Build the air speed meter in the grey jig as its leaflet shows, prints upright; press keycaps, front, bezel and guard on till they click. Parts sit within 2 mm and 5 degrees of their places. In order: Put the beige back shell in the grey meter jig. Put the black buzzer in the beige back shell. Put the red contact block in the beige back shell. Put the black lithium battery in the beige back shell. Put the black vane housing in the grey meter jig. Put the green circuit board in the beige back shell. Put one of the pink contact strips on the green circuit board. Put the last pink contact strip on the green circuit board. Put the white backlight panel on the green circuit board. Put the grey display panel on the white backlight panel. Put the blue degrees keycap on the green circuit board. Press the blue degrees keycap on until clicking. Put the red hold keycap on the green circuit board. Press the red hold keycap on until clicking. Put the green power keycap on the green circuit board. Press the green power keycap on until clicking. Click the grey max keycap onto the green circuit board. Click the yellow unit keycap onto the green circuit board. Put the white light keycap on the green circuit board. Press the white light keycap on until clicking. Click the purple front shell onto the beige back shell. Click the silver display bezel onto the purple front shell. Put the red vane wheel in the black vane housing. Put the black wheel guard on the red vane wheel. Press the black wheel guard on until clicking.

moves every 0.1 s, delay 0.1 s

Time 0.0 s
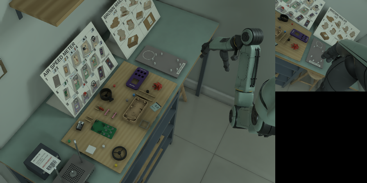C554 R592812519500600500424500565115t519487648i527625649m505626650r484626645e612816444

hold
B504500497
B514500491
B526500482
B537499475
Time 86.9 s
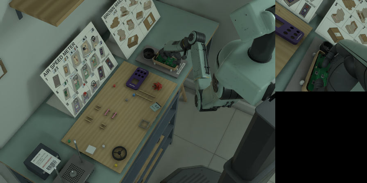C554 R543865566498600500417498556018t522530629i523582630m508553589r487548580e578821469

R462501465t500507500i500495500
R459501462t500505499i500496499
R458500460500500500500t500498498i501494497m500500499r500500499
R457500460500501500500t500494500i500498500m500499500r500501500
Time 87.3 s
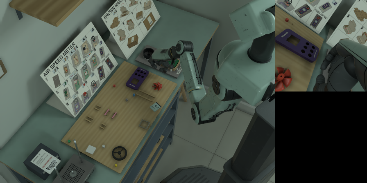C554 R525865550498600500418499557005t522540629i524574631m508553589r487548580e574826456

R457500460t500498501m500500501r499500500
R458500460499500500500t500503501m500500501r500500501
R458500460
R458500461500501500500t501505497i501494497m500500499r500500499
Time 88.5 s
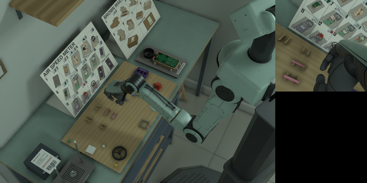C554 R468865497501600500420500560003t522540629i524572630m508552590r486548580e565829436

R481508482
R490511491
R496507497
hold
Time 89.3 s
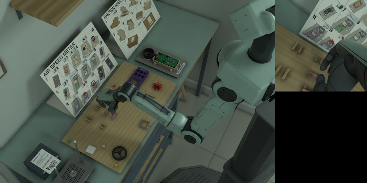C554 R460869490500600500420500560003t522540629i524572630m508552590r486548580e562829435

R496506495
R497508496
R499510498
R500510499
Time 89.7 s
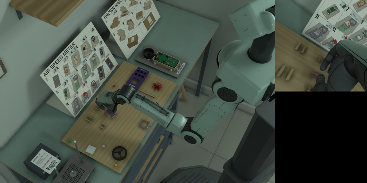C554 R459871488500600500420500560003t522540629i524572630m508552590r486548580e562829434

R500507500
hold
hold
R500500500
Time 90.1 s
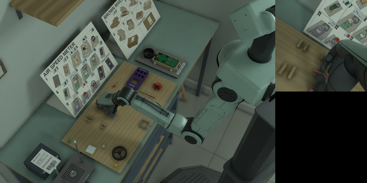C554 R459875488500600500420500560003t522540629i524572630m508552590r486548580e562829434

hold
Rt500502500i500498500
Rt500505500i500495500
Rt500505500
Rt500504500i501495500
Rt500504500i501495500
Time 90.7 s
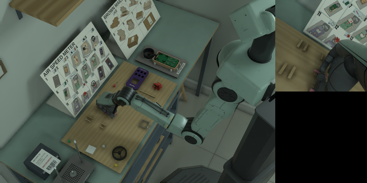C554 R459875488500600500420500560000t522545629i524568631m508552590r486548580e562829434

Ri501495500
R500499500t500499500i500499500
R500495500t500501498i500498498m500500499r500500499
R501490502t500503497i500497497m500499496r500500496
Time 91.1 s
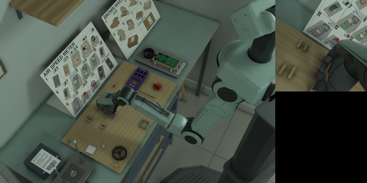C554 R459874488500600500420500560000t522546630i525565632m508552590r486548580e562829434

R505482507
R512477516t501504498m500500496r500500496
R523483531499500500500m500500496r500500497
R533492544m500500496r500500497
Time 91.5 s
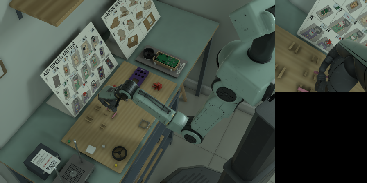C554 R463866493499600500420499560000t522546629i525565630m508552585r486549575e562829435

R538497549499500500500m500500496r500501497
R538500549499500501500
R537500549499500501500m500501497r500501497
R537500549
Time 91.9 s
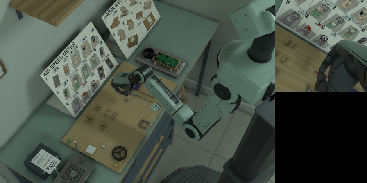C554 R480865515498600498420499559000t522546629i525565630m508552581r486550572e565829440

R537500550
R538500550499500500500m500501499r500501499
R538500549
R538500549
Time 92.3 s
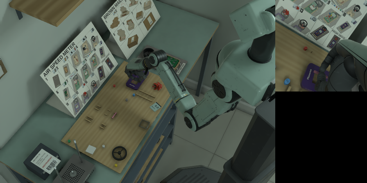C554 R497865537497600496419500559000t522546629i525565630m508554578r486550570e566827450

R537500549500500500500
R537500549499500501500
R537500550
R537499548
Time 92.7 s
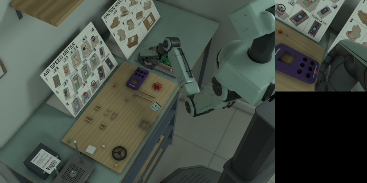C554 R514865559496600495419500559000t522546629i525565630m508554578r486551569e567822464

R533499542500501500500
R527500535
R519502525500500500500
R512503516
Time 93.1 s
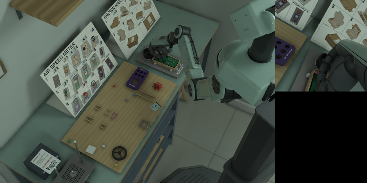C554 R527865576495600494419500559000t522546629i525565630m508554578r486551569e571814480

R505503507
R501501501
hold
hold
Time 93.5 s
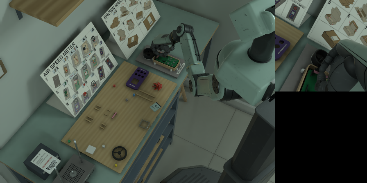C554 R529866579495600494419500559000t522546629i525565630m508554578r486551569e572811484

R499502501498500500500
R499504501496500501500
R500503501
R500502500
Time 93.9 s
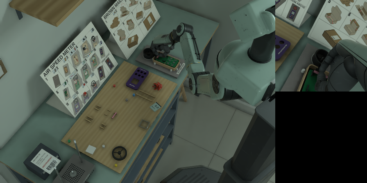C554 R529867579495599490419501559000t522546629i525565630m508554578r486551569e572810486

R500502500
hold
hold
R499500500
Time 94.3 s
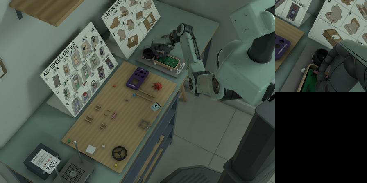C554 R529868579495599490419501559000t522546629i525565630m508554578r486551569e572810486

R500501499
hold
hold
hold
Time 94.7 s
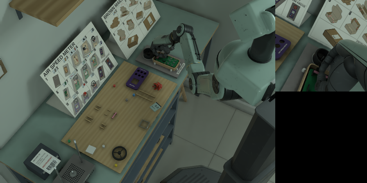C554 R529868579495599491419501559000t522546629i525565630m508554578r486551569e572810486

hold
R499502501497498500500
R499503502495497501500
R500502501496498501500
R500502500
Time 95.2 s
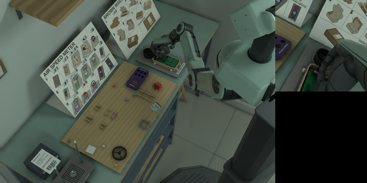C554 R529869580494599486418503557000t522546629i525565630m508554578r486551569e572807489

hold
hold
R500500500t500503499i500498499
Rt500501500i500499500
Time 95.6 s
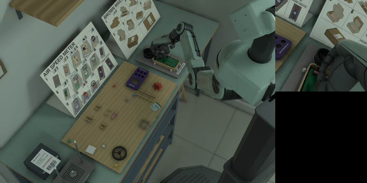C554 R529869580494599485417504556000t522546629i525565630m508554578r486551569e572807490

Rt500499500i500501500
hold
Rt500498500i500502500
Rt500496500i499505500m500498504r500499504
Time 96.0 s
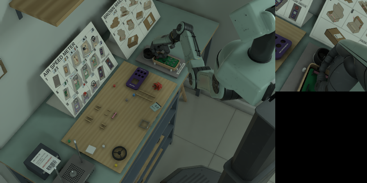C554 R529870580494599485417504556000t522545629i525566630m508554578r486551569e572807490

Rt500496500i499506500m500498505r500499506
Rm500498505r500499506
Ri499503501m500500503r500499503
Rm500500502
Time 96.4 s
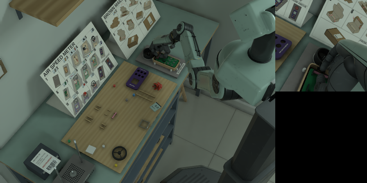C554 R529869580494599485417503556001t522541629i524571630m508551584r486549576e572807490

Ri499502501m500501502
R500497500i500501500
R500494500
R501492502i500499500m500500502r500500502
R503493504i500499500m500500503r500500503
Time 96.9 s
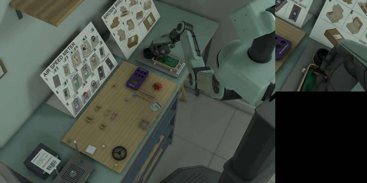C554 R529868580494599485417503556003t522541629i524573631m508552586r486549576e572807490

R503496504
R501499501m500500502
hold
hold
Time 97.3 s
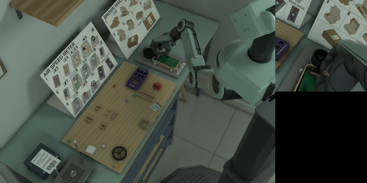C554 R530866581494599485417504556002t522541629i524572631m508552589r486549579e572806491

Rr500499501
R499500499t500499500i500501500
R495498493
R490496484501500500500
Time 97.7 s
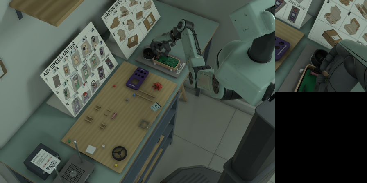C554 R530866581494599485417504556002t522541629i524572631m508552589r486548580e572806491

R484496473502500499500
R478498464
R473500457501501499500
R471501453502501499500
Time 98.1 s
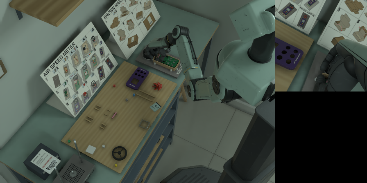C554 R521865567495599488418503557004t522540629i524573631m508552589r486548580e570814480

R470501451
R470500452501500499500
R471500452501500499500
R471501452501500499500
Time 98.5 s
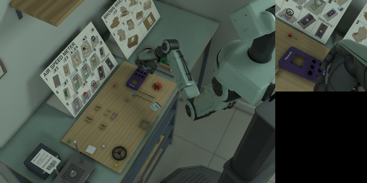C554 R508865546497600491418503558004t522540629i524573631m508552589r486548580e568823461

R470501452501500499500
R470500452502500499500
R471500452
R471500452501500500500
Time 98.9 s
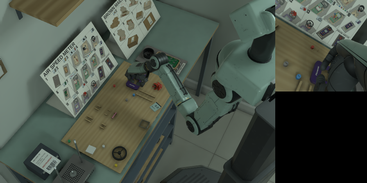C554 R495865524499600494419502558004t522540629i524573631m508552589r486548580e568828446

R471500453501501500500
R470500452501501499500
R470500452502500499500
R472501453
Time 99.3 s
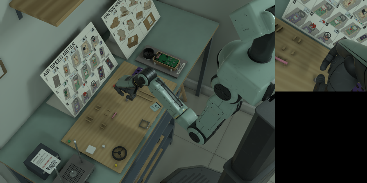C554 R481865503500600497420502559004t522540629i524573631m508552589r486548580e569830435

R475503459501500500500
R479505467
R487509478500500500500
R494512489
